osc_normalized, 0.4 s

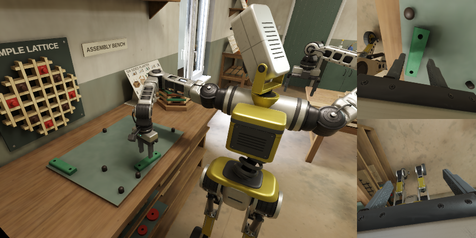R 378 -142 295, 0 0 -100, 0 -100 0, 110. L -195 410 75, 0 0 -100, 18 98 0, 48. Base. Camera -728 -15 632, 78 39 -49, 46 -88 3

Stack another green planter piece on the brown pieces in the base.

[0.000, 0.000, 0.000, 0.000, 0.000, 0.000, -1.00, -0.002, -0.005, -0.233, 0.000, 0.000, 0.000, 0.13, 0.000, 0.000, 0.000]
